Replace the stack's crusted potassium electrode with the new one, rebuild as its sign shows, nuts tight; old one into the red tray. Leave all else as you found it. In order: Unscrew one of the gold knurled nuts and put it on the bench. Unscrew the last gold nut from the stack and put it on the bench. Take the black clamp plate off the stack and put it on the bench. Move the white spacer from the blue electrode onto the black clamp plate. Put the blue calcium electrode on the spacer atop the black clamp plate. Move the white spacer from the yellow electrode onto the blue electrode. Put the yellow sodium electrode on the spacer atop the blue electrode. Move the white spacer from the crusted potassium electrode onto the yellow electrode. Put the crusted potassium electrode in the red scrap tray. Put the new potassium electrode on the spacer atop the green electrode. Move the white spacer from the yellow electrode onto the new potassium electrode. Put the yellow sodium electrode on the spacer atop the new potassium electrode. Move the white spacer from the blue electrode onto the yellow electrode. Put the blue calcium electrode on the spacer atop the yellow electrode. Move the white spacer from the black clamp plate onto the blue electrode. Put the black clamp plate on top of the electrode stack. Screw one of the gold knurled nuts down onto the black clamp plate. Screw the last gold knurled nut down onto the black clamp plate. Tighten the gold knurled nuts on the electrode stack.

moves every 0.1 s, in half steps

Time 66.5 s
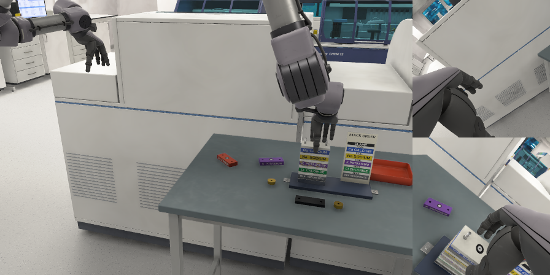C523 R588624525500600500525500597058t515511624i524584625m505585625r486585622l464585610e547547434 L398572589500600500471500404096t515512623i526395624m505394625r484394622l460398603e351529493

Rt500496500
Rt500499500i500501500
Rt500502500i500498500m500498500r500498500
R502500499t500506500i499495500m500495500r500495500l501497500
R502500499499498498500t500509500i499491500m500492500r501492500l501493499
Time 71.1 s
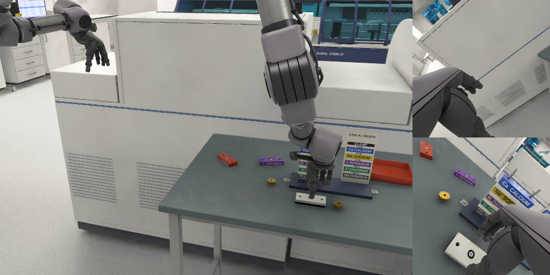C523 R579647496500600499524500597050t515513625i523579626m505579625r486578622l466575609e540545423 L398572589500600500471500404096t515512623i526395624m505394625r484394622l460398603e351529493

R501426509
R503426515
R507422520
R509422530
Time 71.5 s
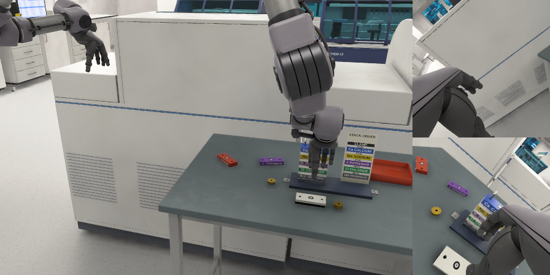C523 R580631499501600500524500597051t515514625i523579626m505579625r486579622l465580609e543540415 L398572589500600500471500404096t515512623i526395624m505394625r484394622l460398603e351529493

R513424542t500501500
R515430560
R520436574500498500500
R521454583
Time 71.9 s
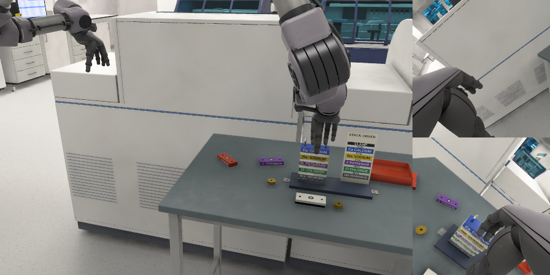C523 R583616510500600499524500597050t515514625i523579626m505579625r486579622l465580609e550538417 L398572589500600500471500404096t515512623i526395624m505394625r484394622l460398603e351529493

R524470583
R518494568
R511518544
R504546519
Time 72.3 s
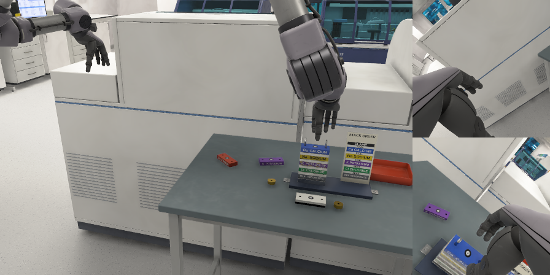C523 R587614524500600499524501597050t515514625i523579626m505579625r486579622l465580609e551544429 L398572589500600500471500404096t515512623i526395624m505394625r484394622l460398603e351529493

R502562506
R500558500
R499544498
R500520500
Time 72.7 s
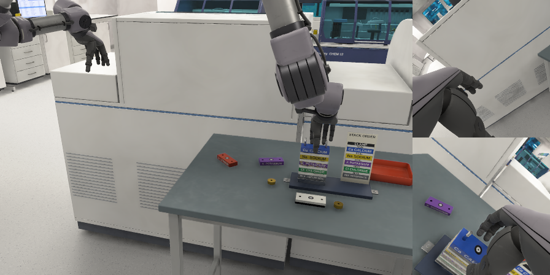C523 R588626525500600499523501597050t515514625i523579626m505579625r486579622l465580609e547548435 L398572589500600500471500404096t515512623i526395624m505394625r484394622l460398603e351529493

R500506500
hold
hold
R500500497501498502500t500504500i500496500m500496500r500496500l501497500
Rt500507500i499493500m500493500r501493500l501493500
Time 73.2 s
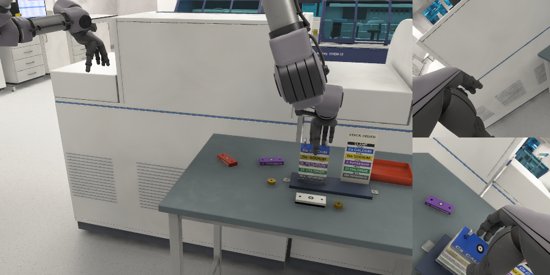C523 R587627525500600500523500597048t515515625i523579626m505578625r486578622l465579609e547548435 L398572589500600500471500404096t515512623i526395624m505394625r484394622l460398603e351529493

Rt500510500i499490500m500490500r501490500l502491500
Rt500511500i499489500m500490500r501490500l502490500
Rt500509500i499494500m500495500r500495500l501495500
R500502500t501510498i499493498m500498499r500497500l501495500
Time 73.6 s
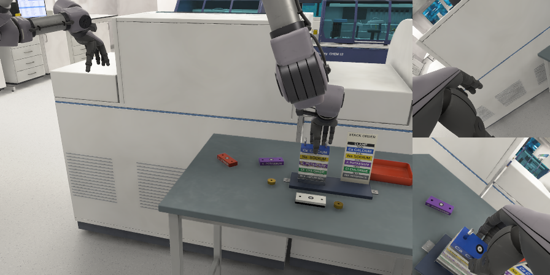C523 R588626525500600500523500597032t515522625i523570626m505569626r487568622l468568609e547548435 L398572589500600500471500404096t515512623i526395624m505394625r484394622l460398603e351529493

Rt503532488i499483494m500492496r500495499
R500500500t506549474i498472489m500486494r501493498
R500488500t508553469i497469487m500485494r501491497
R500472500t508553468i497467486m500482493
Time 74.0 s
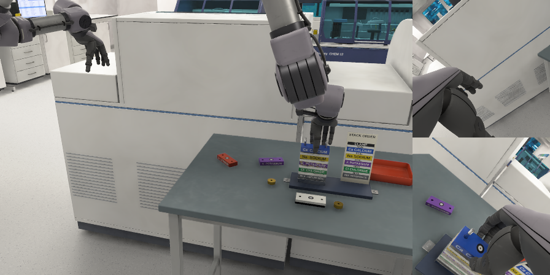C523 R587626525500600500523500597029t515525624i523570626m505569625r487568622l468565609e547548435 L398572589500600500471500404096t515512623i526395624m505394625r484394622l460398603e351529493

R500458500l500498500
R500452500t508551471i497467487
R499448498t507549473i497469488m500483494r501492497
R499450496t507547476i498471489m500485495
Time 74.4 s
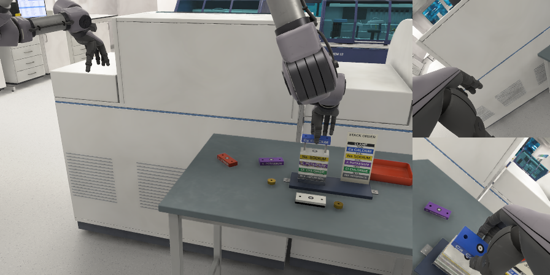C523 R587616525500600500523500597029t515525624i523570626m505569625r487568622l469563609e550545430 L398572589500600500471500404096t515512623i526395624m505394625r484394622l460398603e351529493

R496466483t506544479i498473490m500486495r500493498
R491490467t505541481i498474491r500494498
R483524444t505539483i498476492m500487496
R479554429t505538484
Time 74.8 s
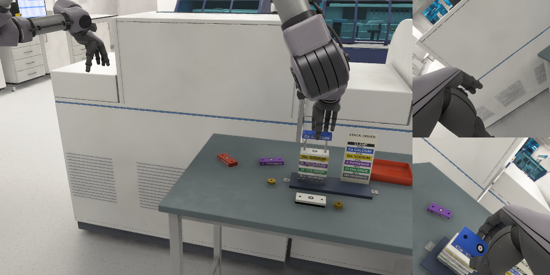C523 R586614518500600500523500597029t515525624i523570626m505569625r487568622l469563609e552541423 L398572589500600500471500404096t515512623i526395624m505394625r484394622l460398603e351529493

R476574417t505537485m500488496r500495499
R477578418t505538484
R481580431
R484582445t505541482i498475491m500487495r500494498
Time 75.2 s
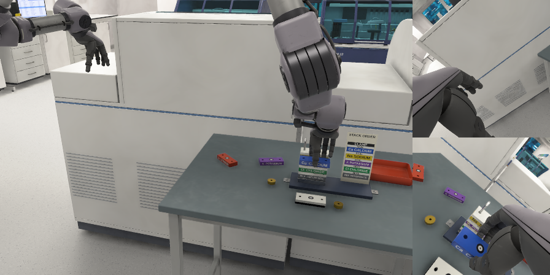C523 R581630502500600500523500597030t515525624i523570626m505569625r487569622l469563609e544540416 L398572589500600500471500404096t515512623i526395624m505394625r484394622l460398603e351529493

R488584462t506542480i498474491m500486495
R493584476
R498572490t506543480i498473491
R499560496
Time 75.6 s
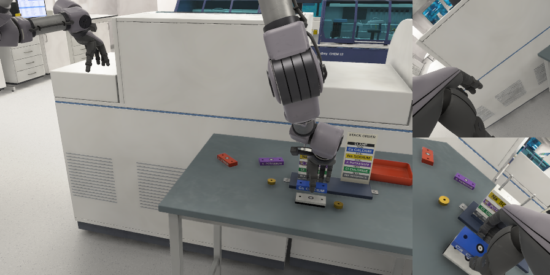C523 R579647496500600500523500597029t515525624i523570626m505569625r487568621l469563609e540545423 L398572589500600500471500404096t515512623i526395624m505394625r484394622l460398603e351529493

R499540498
R500522500
R500510500t505542481i498474491
hold
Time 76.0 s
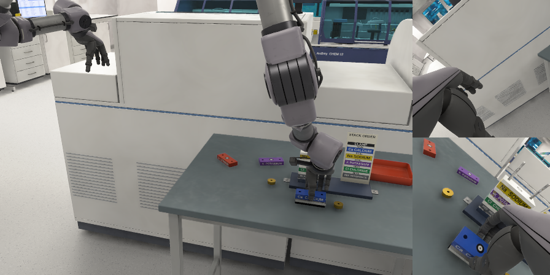C523 R579653496500600500523500597029t515525624i523570626m505569625r487568621l469563609e540547427 L398572589500600500471500404096t515512623i526395624m505394625r484394622l460398603e351529493

Rt505541482
hold
Rt504532488i498481494m500490496r500496499
Rt501511498i499493499m500496499r500499500
Rt500499500i500501500m500501500r500501500
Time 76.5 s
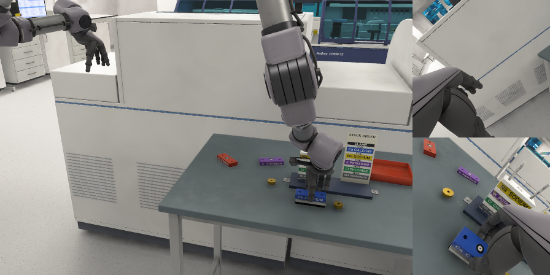C523 R579653496500600500523500597031t515523625i523570626m505569625r487569622l469563609e540547427 L398572589500600500471500404096t515512623i526395624m505394625r484394622l460398603e351529493

Rl500501500
Ri500501500m500501500r500501500l500502500
Rt500500499i500501500m500501500r500501500
R500498500t500498500i500503500m500503500r500503500l499503500
R500486500t500494500i501506500m500506500r499506500l498508500
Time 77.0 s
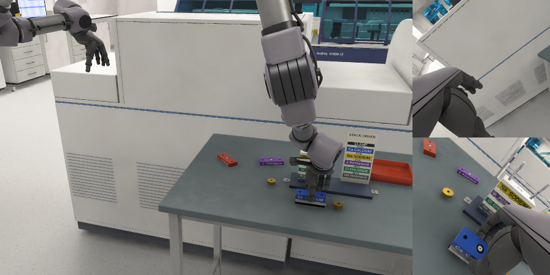C523 R579653496500600500523500597036t515521624i523573626m505572626r487571622l468565609e540547427 L398572589500600500471500404096t515512623i526395624m505394625r484394622l460398603e351529493

R500470500t500492500i501507500m500508500r499509500l497512500
R502450499t500491500i501508500m500510500r499511500l497514500
R501434502t500493500i501506499l498511500
R502426506i500503499
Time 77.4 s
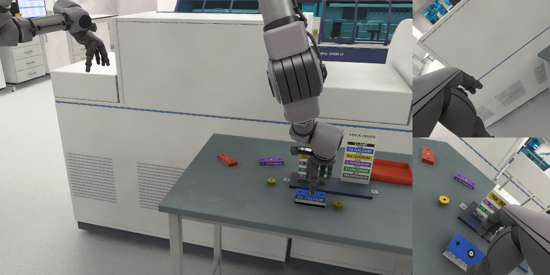C523 R579643496500600500523500597055t514512624i524582626m505583626r486583622l465581610e540543420 L398572589500600500471500404096t515512623i526395624m505394625r484394622l460398603e351529493

R504424512t501499500m500500499r500501500
R505420521m500499500r500499500
R508420529
R513420542
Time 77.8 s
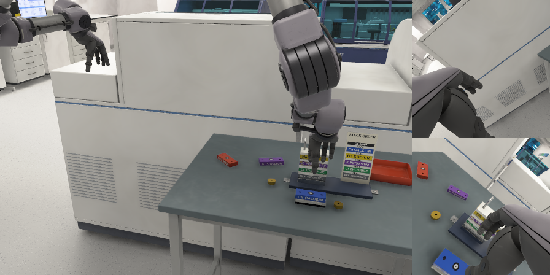C523 R580627500500600500523500597057t515511624i524583625m505583625r486583622l464583610e545538413 L398572589500600500471500404096t515512623i526395624m505394625r484394622l460398603e351529493

R517424556
R522432573502502499500
R525442585
R525462585
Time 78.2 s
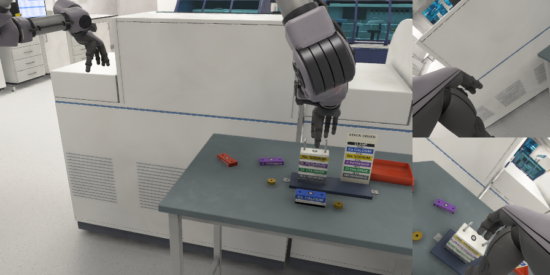C523 R584612514500600500524499597057t515511624i524583625m505583626r486583622l464583610e552538418 L398572589500600500471500404096t515512623i526395624m505394625r484394622l460398603e351529493

R522488573
R513526547
R506556523
R503574508
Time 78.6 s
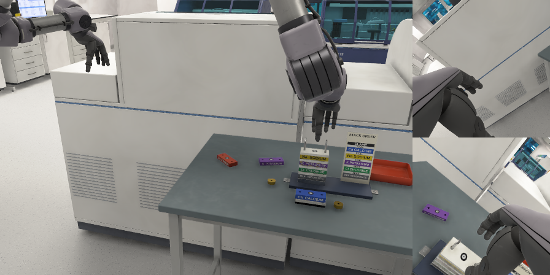C523 R588616524500600500524500597057t515511624i524583625m505583626r486583622l464583610e550545430 L398572589500600500471500404096t515512623i526395624m505394625r484394622l460398603e351529493

R500578503
R500560500
R499546498
R502522499
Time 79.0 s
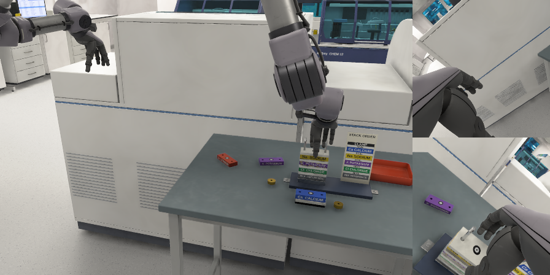C523 R588629525500600500524500597057t515511624i524583625m505583626r486583622l464583610e546548437 L398572589500600500471500404096t515512623i526395624m505394625r484394622l460398603e351529493

hold
R500500500
R500500500
Rt500502500i500498500m500498500r500498500l500499500
Rt500506500i499494500m500494500r500495500l501496500
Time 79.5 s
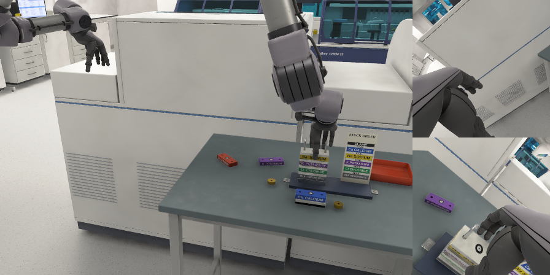C523 R588630525500600501524499597055t515512624i524582625m505582626r486582622l464583610e546549437 L398572589500600500471500404096t515512623i526395624m505394625r484394622l460398603e351529493

R500500500498500501500t500509500i499491500m500491500r501492500l502493500
Rt500510500i499490500m500494500l502491500
Rt500504500i500495500m500494500r500495500l501496500
Rt500508499i500496500m500497499r501494500l501496500
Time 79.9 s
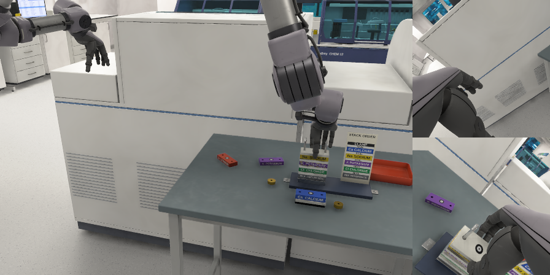C523 R588630525500600500524500597041t515518625i523574625m505574626r487574622l466574610e546549438 L398572589500600500471500404096t515512623i526395624m505394625r484394622l460398603e351529493

Rt503531491i499485496m500492497l501496500
Rt505550478i498474492m500487495r501493498
R500498500t506553474i498471490m500485495r501491498
R500488500i497469489m500482494l500499500
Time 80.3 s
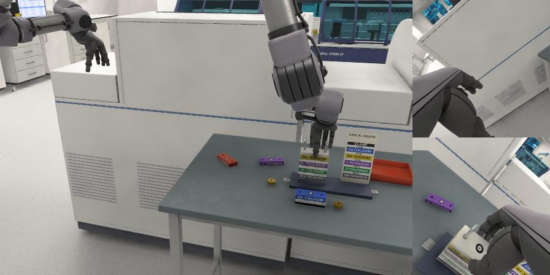C523 R588630525500600500524500597037t515521624i523574625m505573625r487573622l467570610e546549437 L398572589500600500471500404096t515512623i526395624m505394625r484394622l460398603e351529493

R501474502t506547478i498472491m500483495r501492498l501497500
R501460502t505541483i498476493m500486496
R500452500t504534488i498480495m500488497r500494499
R500450500t503527493i499485497m500491498r500496499
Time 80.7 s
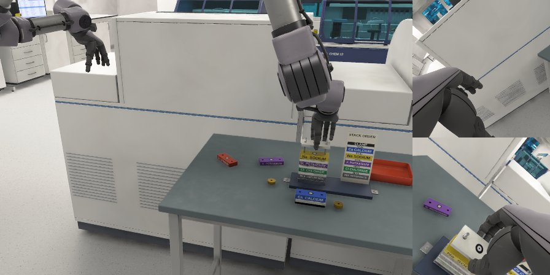C523 R588622525500600500524500597038t515521624i523574625m505573626r487572622l468568610e548547434 L398572589500600500471500404096t515512623i526395624m505394625r484394622l460398603e351529493

R500450500t502518496i499489498m500493498r500497499
R498450497t501512498i499492499m500494499
R496452491t501510498i500494499m500496499r500498500
R493474473t501513498i499493499m500496499
